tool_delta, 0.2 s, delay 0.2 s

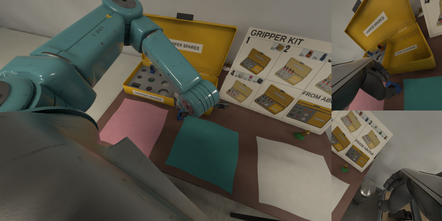R 646 294 47, 0 100 0, 58 0 82, 40, tips 15 19 124, 21 74 125, 4 74 125. L 64 418 300, -1 100 0, 27 0 -96, 30, tips 15 -24 124, 21 -69 126, 4 -69 125. Base. Head 43 54. Camera 476, 0 81 58, 100 0 0

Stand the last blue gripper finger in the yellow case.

R500500500500500500501t500500500i500501500m500499500 L499500509500500500499t500500500i500500500m500500501
